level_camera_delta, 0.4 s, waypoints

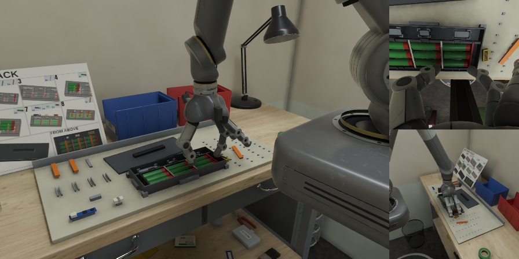R 32 369 703, 2 100 2, 85 -3 53, 60, tips 0 -43 176, 30 123 158, 0 40 178, -30 124 157. Base. Camera 436, 0 39 92, 100 -1 0

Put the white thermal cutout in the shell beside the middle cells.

R425481445500500499474t500515498i500499501m500481497r500499501 B500500500
